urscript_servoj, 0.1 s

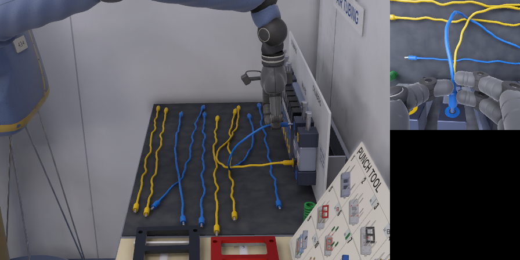R joints 116 31 -125 82 -70 22 48, 911 -286 170, 4 0 -100, 0 100 0, 1, tips 0 -13 159, 15 8 160, -15 13 159. Torso joints 648. Base. Camera 773 -1792 821, -5 91 -40, 100 4 -3
servoj([2.0219, 0.5436, -2.1836, 1.4334, -1.2292, 0.3861, 0.8453])
rq_move(253)
set_thumb([0.000, -0.013, 0.159])
set_index([0.015, 0.008, 0.160])
set_middle([-0.015, 0.013, 0.159])
set_torso([0.648])
set_base([0.000, 0.000, 0.0000])

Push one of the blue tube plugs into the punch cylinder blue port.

servoj([2.0146, 0.5371, -2.1840, 1.4167, -1.2294, 0.3920, 0.8401])
rq_move(255)
set_thumb([0.000, -0.008, 0.155])
set_index([0.015, 0.003, 0.158])
set_middle([-0.015, 0.010, 0.158])
set_base([0.000, 0.000, 0.0001])
